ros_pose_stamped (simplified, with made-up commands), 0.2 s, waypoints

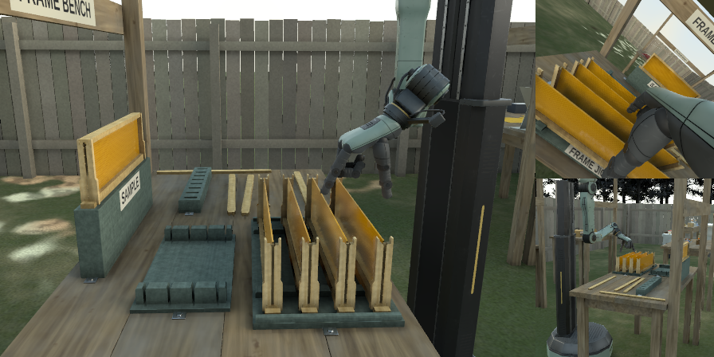R 382 295 164, 8 -5 -100, 97 -21 9, 82, tips 20 -12 148, 21 125 149, 8 53 90, -14 48 79. Base. Camera 851 1151 440, -29 -92 -26, -95 30 0
pose: {position: {x: 0.3815, y: 0.2951, z: 0.1638}, orientation: {x: 0.778, y: 0.626, z: 0.016, w: 0.043}}
gripper: {position: 0.0820}
thumb: {thumb_x: 0.0196, thumb_y: -0.0124, thumb_z: 0.1477}
index: {index_x: 0.0205, index_y: 0.1247, index_z: 0.1486}
middle: {middle_x: 0.0080, middle_y: 0.0525, middle_z: 0.0900}
ring: {ring_x: -0.0137, ring_y: 0.0484, ring_z: 0.0792}
base: {forward: 0.0000, left: 0.0000, turn_left: 0.000}

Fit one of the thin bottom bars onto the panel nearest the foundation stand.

pose: {position: {x: 0.3827, y: 0.2943, z: 0.1697}, orientation: {x: 0.778, y: 0.627, z: 0.016, w: 0.043}}
gripper: {position: 0.0790}
thumb: {thumb_x: 0.0196, thumb_y: -0.0114, thumb_z: 0.1477}
index: {index_x: 0.0195, index_y: 0.1177, index_z: 0.1496}
middle: {middle_x: 0.0075, middle_y: 0.0529, middle_z: 0.0903}
ring: {ring_x: -0.0137, ring_y: 0.0488, ring_z: 0.0788}
